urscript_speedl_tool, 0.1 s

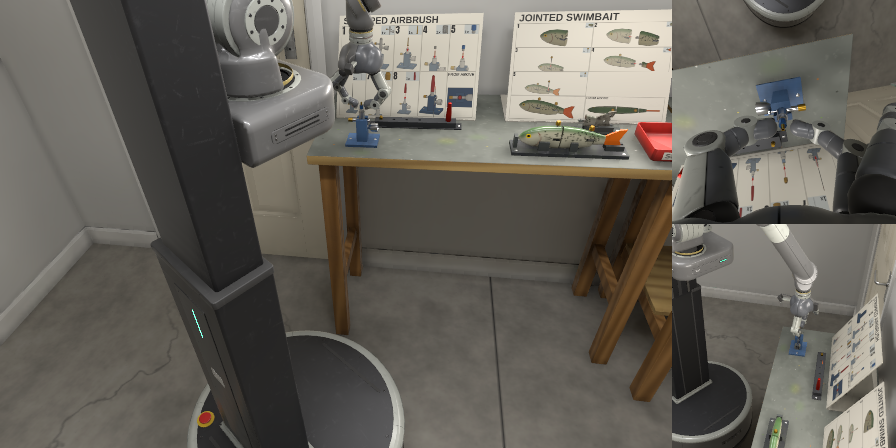R 32 544 1209, -3 100 2, -91 -4 41, 15, tips 0 -21 158, 30 125 157, 0 18 160, -30 124 157. Base. Camera 1471, -4 62 79, 100 7 0

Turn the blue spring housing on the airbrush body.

speedl(in_tool([0.004, 0.001, 0.004, -0.04, 0.08, -1.92]), a=5)
rq_move(230)
set_thumb([0.000, 0.000, 0.000])
set_index([0.000, 0.000, 0.000])
set_middle([0.000, 0.000, 0.000])
set_ring([0.000, 0.000, 0.000])
set_base([0.000, 0.000, 0.00])
